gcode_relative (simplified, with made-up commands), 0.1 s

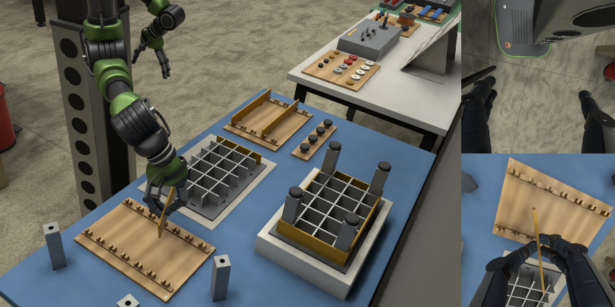R 386 -464 115, -4 -2 -100, -97 -26 4, 0, tips 0 -7 144, 12 7 146, -12 7 147. L -49 223 78, -10 0 -99, -99 5 10, 126, tips 0 75 145, 12 -74 147, -12 -74 147. Base. Camera 727 -1098 822, -24 77 -60, 93 36 9

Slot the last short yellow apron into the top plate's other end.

T1 G91 G1 X0.3 Y9.1 Z-0.1 A0.0 B0.4 C4.3 S0.0
